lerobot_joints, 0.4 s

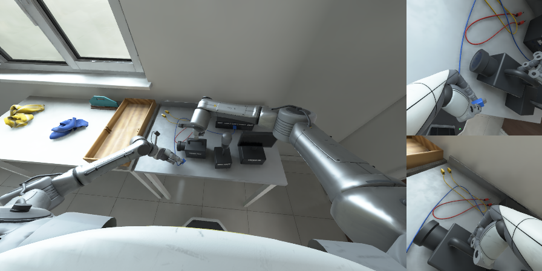R joints 67 19 -76 77 -133 71 -101, 586 85 101, -22 7 -97, 98 -1 -22, 0, tips 23 48 86, 20 45 132, 6 47 80, -11 44 71. L joints 14 52 -42 111 79 -54 92, 458 159 63, -30 -92 -26, -46 -10 88, 0, tips 17 -41 134, 17 -62 135, 7 -49 67, -11 -46 60. Torso joints 850. Base. Head 5 52. Camera 128 8 741, 60 5 -79, 9 -100 0
{"right_j1.pos": 67.4, "right_j2.pos": 18.8, "right_j3.pos": -75.8, "right_j4.pos": 77.5, "right_j5.pos": -133.2, "right_j6.pos": 71.3, "right_j7.pos": -100.7, "right_grip.pos": 0, "right_thumb_x.pos": 22.6, "right_thumb_y.pos": 48.1, "right_thumb_z.pos": 86.3, "right_index_x.pos": 19.7, "right_index_y.pos": 45.2, "right_index_z.pos": 132.1, "right_middle_x.pos": 6.3, "right_middle_y.pos": 47.1, "right_middle_z.pos": 80.4, "right_ring_x.pos": -11.1, "right_ring_y.pos": 43.6, "right_ring_z.pos": 71.3, "left_j1.pos": 13.8, "left_j2.pos": 51.7, "left_j3.pos": -42.4, "left_j4.pos": 111.3, "left_j5.pos": 79.0, "left_j6.pos": -53.5, "left_j7.pos": 91.6, "left_grip.pos": 0, "left_thumb_x.pos": 17.0, "left_thumb_y.pos": -40.7, "left_thumb_z.pos": 133.6, "left_index_x.pos": 17.2, "left_index_y.pos": -62.4, "left_index_z.pos": 134.8, "left_middle_x.pos": 6.9, "left_middle_y.pos": -49.1, "left_middle_z.pos": 67.3, "left_ring_x.pos": -11.1, "left_ring_y.pos": -46.2, "left_ring_z.pos": 60.1, "t1.pos": 850.2, "forward.pos": 0.0, "left.pos": 0.0, "turn_left.pos": 0.0, "pan.pos": 5.2, "tilt.pos": 52.5}

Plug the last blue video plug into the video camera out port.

{"right_j1.pos": 66.6, "right_j2.pos": 18.1, "right_j3.pos": -76.9, "right_j4.pos": 77.3, "right_j5.pos": -134.5, "right_j6.pos": 71.1, "right_j7.pos": -99.9, "right_grip.pos": 0, "right_thumb_x.pos": 22.6, "right_thumb_y.pos": 46.3, "right_thumb_z.pos": 88.2, "right_index_x.pos": 15.7, "right_index_y.pos": 66.2, "right_index_z.pos": 138.1, "right_middle_x.pos": 6.3, "right_middle_y.pos": 47.1, "right_middle_z.pos": 80.3, "right_ring_x.pos": -11.1, "right_ring_y.pos": 42.8, "right_ring_z.pos": 71.3, "left_j1.pos": 11.0, "left_j2.pos": 48.4, "left_j3.pos": -41.8, "left_j4.pos": 112.1, "left_j5.pos": 75.3, "left_j6.pos": -50.9, "left_j7.pos": 109.0, "left_grip.pos": 0, "left_thumb_x.pos": 19.0, "left_thumb_y.pos": -69.7, "left_thumb_z.pos": 119.6, "left_index_x.pos": 23.2, "left_index_y.pos": -32.3, "left_index_z.pos": 119.8, "left_middle_x.pos": 6.8, "left_middle_y.pos": -49.1, "left_middle_z.pos": 67.2, "left_ring_x.pos": -11.0, "left_ring_y.pos": -46.0, "left_ring_z.pos": 59.8, "t1.pos": 849.0, "forward.pos": 0.1, "left.pos": 0.0, "turn_left.pos": 0.0, "pan.pos": 5.2, "tilt.pos": 52.5}
